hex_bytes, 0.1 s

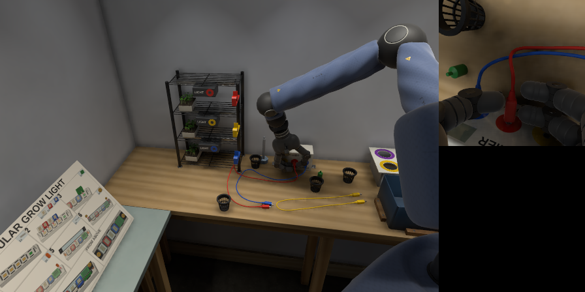R 288 782 996, 36 93 -1, -92 36 15, 16, tips 0 -20 159, 15 19 161, -15 19 161. Base. Camera 820, -3 55 84, 100 5 0

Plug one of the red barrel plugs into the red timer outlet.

800800800800800800F2280080D8008007E68048007E3800800800800
